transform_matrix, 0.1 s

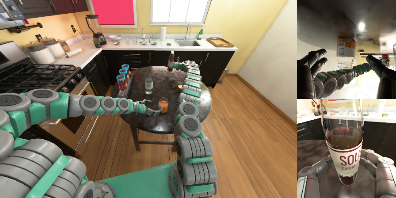R 1018 -472 88, 91 25 -34, 27 -96 0, 45, tips 0 -32 145, 12 29 145, -12 31 145. L 468 -144 69, 24 -85 -48, 96 26 1, 92, tips 0 55 146, 12 -54 146, -12 -54 147. Camera 30 -17 590, 70 -14 -70, -20 -98 0
right matrix: 0.327 0.271 0.905 1.018 0.093 -0.963 0.254 -0.472 0.940 0.001 -0.340 0.088; gripper: 0.045; thumb: 0.000 -0.032 0.145; index: 0.012 0.029 0.145; middle: -0.012 0.031 0.145
left matrix: -0.121 0.964 0.236 0.468 0.460 0.265 -0.848 -0.144 -0.880 0.006 -0.476 0.069; gripper: 0.092; thumb: 0.000 0.055 0.146; index: 0.012 -0.054 0.146; middle: -0.012 -0.054 0.147

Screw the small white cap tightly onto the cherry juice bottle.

right matrix: 0.319 0.254 0.913 1.023 0.081 -0.967 0.241 -0.474 0.944 -0.003 -0.329 0.079; gripper: 0.030; thumb: 0.000 0.001 0.132; index: 0.012 0.004 0.137; middle: -0.012 0.005 0.137
left matrix: -0.121 0.965 0.234 0.467 0.460 0.264 -0.848 -0.144 -0.880 0.005 -0.475 0.070; middle: -0.012 -0.053 0.147
